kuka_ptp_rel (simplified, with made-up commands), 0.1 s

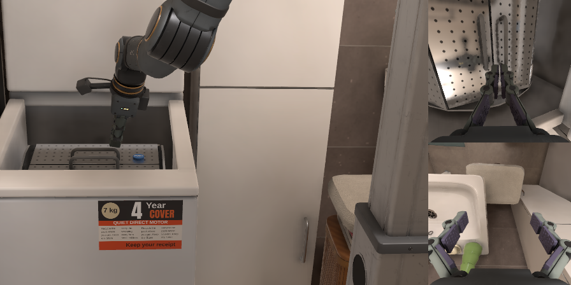R joints 25 0 90 0 -115 0, 532 -216 1015, 0 0 -100, 0 100 0, 106. L joints 6 25 65 18 -52 -96, 506 450 800, 34 18 -92, 94 -1 35, 3. Torso joints 871. Camera -917 410 1408, 91 -11 -40, -10 -99 4

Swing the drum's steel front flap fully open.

R: PTP_REL {A1 0.03, A2 -0.01, A3 -0.05, A4 -0.01, A5 0.02, A6 0.00}
L: PTP_REL {A1 0.09, A2 -0.24, A3 -0.95, A4 -2.38, A5 0.54, A6 1.33}
L: GRIP(21.0)
